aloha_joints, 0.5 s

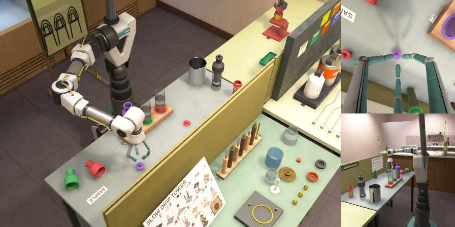R joints 108 61 -106 77 -83 86 105, 600 -405 85, -1 1 -100, 1 100 1, 30, tips 0 -22 199, 19 11 199, -18 10 199. Torso joints 265. Base. Camera 1445 -1083 1546, -46 50 -73, 74 67 -1
[1.880, 1.066, -1.850, 1.339, -1.452, 1.494, 1.831, 0.17, 0.000, -0.022, 0.199, 0.019, 0.011, 0.199, -0.018, 0.010, 0.199, 0.265, 0.000, 0.000, 0.000]

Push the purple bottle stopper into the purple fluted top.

[1.838, 1.057, -1.852, 1.312, -1.461, 1.445, 1.814, 0.18, 0.000, -0.022, 0.199, 0.019, 0.011, 0.199, -0.019, 0.011, 0.199, 0.265, 0.000, 0.000, 0.000]
